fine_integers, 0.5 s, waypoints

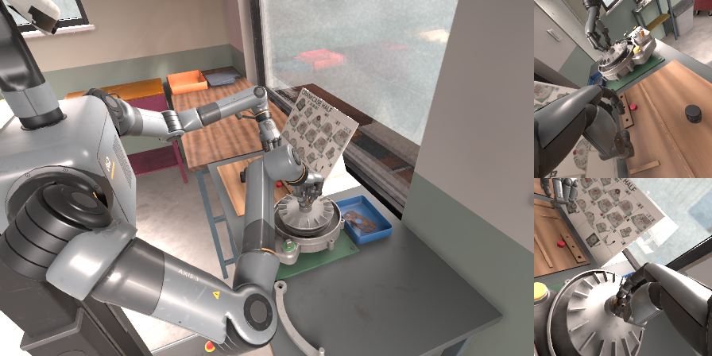R 561 22 144, 1 0 -100, 90 43 0, 9, tips 14 34 123, 25 61 125, 6 58 123, -14 43 57. L 578 377 105, 0 0 -100, -14 99 0, 17, tips 17 -23 107, 26 -70 109, 6 -44 75, -13 -41 67. Base. Camera 262 -575 702, 24 78 -58, 93 -35 -8
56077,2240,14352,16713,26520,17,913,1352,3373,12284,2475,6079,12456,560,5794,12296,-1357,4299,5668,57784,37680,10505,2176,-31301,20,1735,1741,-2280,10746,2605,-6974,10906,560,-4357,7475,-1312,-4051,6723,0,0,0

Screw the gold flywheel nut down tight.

56117,2386,14432,18664,25134,-66,0,2749,6980,10482,2275,4172,11650,560,4675,11750,-1346,4303,5659,57789,37734,10481,2176,-31301,30,1713,1747,-2254,10756,2584,-6992,10912,560,-4363,7460,-1308,-4048,6658,6,0,4
